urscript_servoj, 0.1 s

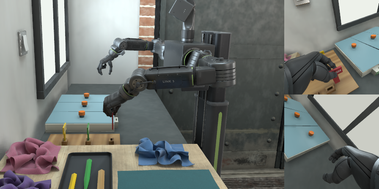R joints 90 102 -85 126 80 -59 22, 410 -398 153, 0 0 -100, 99 10 0, 39, tips 13 13 104, 20 65 105, 6 66 105, -9 34 55, -18 33 50. L joints 110 83 -117 109 105 -41 16, 491 314 124, -7 -41 -91, -98 17 0, 0, tips 13 -33 104, 22 -44 105, 3 -45 105, -9 -35 47, -18 -35 43. Torso joints 645. Base. Camera 694 1467 501, -26 -93 -25, -96 26 3
servoj([1.5707, 1.7722, -1.4839, 2.2038, 1.3935, -1.0277, 0.3890]) # right
rq_move(130) # right
set_thumb([0.013, 0.013, 0.104]) # right
set_index([0.020, 0.065, 0.105]) # right
set_middle([0.006, 0.066, 0.105]) # right
set_ring([-0.009, 0.034, 0.055]) # right
set_little([-0.018, 0.033, 0.050]) # right
servoj([1.9252, 1.4452, -2.0382, 1.8949, 1.8309, -0.7160, 0.2827]) # left
rq_move(255) # left
set_thumb([0.013, -0.033, 0.104]) # left
set_index([0.022, -0.044, 0.105]) # left
set_middle([0.003, -0.045, 0.105]) # left
set_ring([-0.009, -0.035, 0.047]) # left
set_little([-0.018, -0.035, 0.043]) # left
set_torso([0.645])
set_base([0.000, 0.000, 0.0000])

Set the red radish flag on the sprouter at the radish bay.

servoj([1.5718, 1.7718, -1.4822, 2.2033, 1.3957, -1.0304, 0.3885]) # right
set_little([-0.018, 0.033, 0.049]) # right
servoj([1.9909, 1.3987, -2.1037, 2.0368, 1.6547, -0.6724, 0.5511]) # left
set_thumb([0.015, -0.055, 0.094]) # left
set_index([0.017, -0.033, 0.100]) # left
set_middle([0.004, -0.033, 0.099]) # left
set_little([-0.018, -0.035, 0.042]) # left
set_torso([0.644])
set_base([0.000, 0.000, 0.0002])
